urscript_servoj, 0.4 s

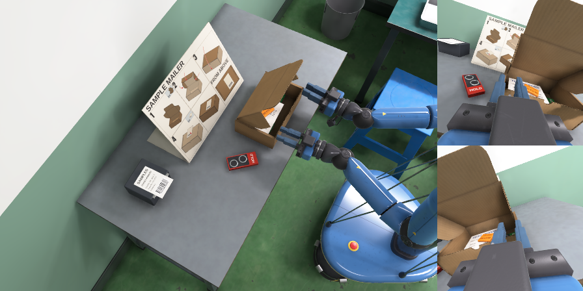R joints -29 -13 101 -96 -32 103, 541 -99 915, 100 -6 3, -5 -99 -12, 23. L joints -27 -13 102 -94 -30 100, 543 110 911, 100 7 1, 7 -99 11, 23. Torso joints 654. Base. Camera 375 766 2180, 24 -36 -90, -87 -50 -3
servoj([-0.4987, -0.2268, 1.7657, -1.6701, -0.5600, 1.7964]) # right
rq_move(192) # right
servoj([-0.4633, -0.2321, 1.7730, -1.6336, -0.5315, 1.7488]) # left
rq_move(192) # left
set_torso([0.654])
set_base([0.000, 0.000, 0.0000])

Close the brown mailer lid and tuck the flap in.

servoj([-0.4354, -0.2646, 1.8834, -1.4320, -0.4001, 1.7199]) # right
servoj([-0.3021, -0.2529, 1.9111, -0.9293, -0.4165, 1.0651]) # left
rq_move(83) # left
set_base([0.000, 0.000, 0.0002])
